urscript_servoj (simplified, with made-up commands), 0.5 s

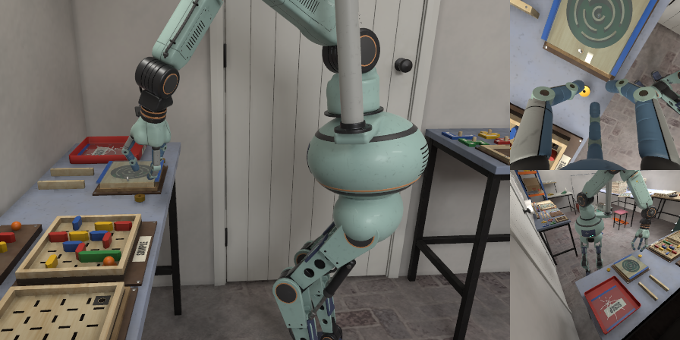R joints -54 45 94 -42 39 -121, 367 409 82, 30 -13 -94, -84 -50 -20, 37, tips 0 -26 147, 23 13 146, -23 13 147. Torso joints 268. Base. Camera -327 1221 457, 41 -85 -34, -90 -44 2
servoj([-0.9403, 0.7808, 1.6456, -0.7397, 0.6871, -2.1181])
rq_move(188)
set_thumb([0.000, -0.026, 0.147])
set_index([0.023, 0.013, 0.146])
set_middle([-0.023, 0.013, 0.147])
set_torso([0.268])
set_base([0.000, 0.000, 0.0000])

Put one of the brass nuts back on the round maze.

servoj([-0.8337, 0.8776, 1.4216, -0.1718, 0.7511, -2.6132])
rq_move(189)
set_thumb([0.000, -0.027, 0.147])
set_index([0.023, 0.014, 0.146])
set_middle([-0.023, 0.013, 0.146])
